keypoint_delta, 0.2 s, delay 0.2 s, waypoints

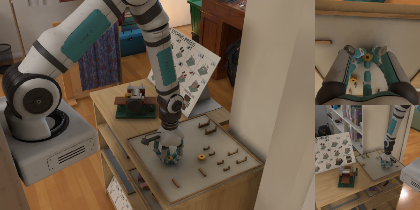R 39 816 878, 0 100 0, 41 0 91, 21, tips 0 -19 146, 17 -7 147, 11 15 147, -11 15 147, -17 -5 146. Base. Camera 842, 0 55 83, 100 1 0

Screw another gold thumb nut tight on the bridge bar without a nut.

R496469511507500514495500487t500508496i487505493m492489492r509488493l512504493 B500500500
